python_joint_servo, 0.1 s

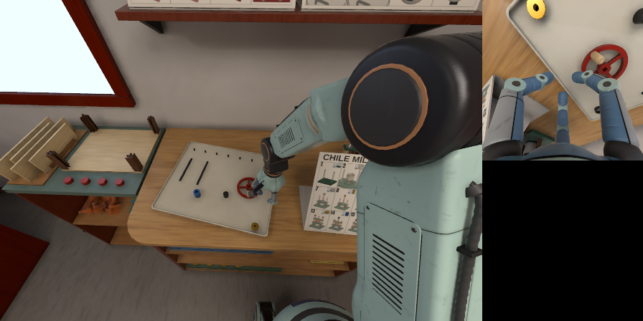R joints -18 25 118 -4 30 5, 402 135 77, 2 0 -100, 96 29 2, 35, tips 0 -25 147, 22 13 147, -22 13 147. Torso joints 304. Base. Camera 46 214 701, 63 3 -77, 5 -100 0
arm.servo_j([-0.319, 0.440, 2.065, -0.071, 0.527, 0.083])
arm.gripper.move(0.035)
arm.move_thumb(0.000, -0.025, 0.147)
arm.move_index(0.022, 0.013, 0.147)
arm.move_middle(-0.022, 0.013, 0.147)
torso.move(0.304)
base.move(0.000, 0.000, 0.000)

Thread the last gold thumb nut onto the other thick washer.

arm.servo_j([-0.406, 0.416, 2.198, -0.093, 0.429, -0.103])
arm.move_middle(-0.022, 0.014, 0.147)
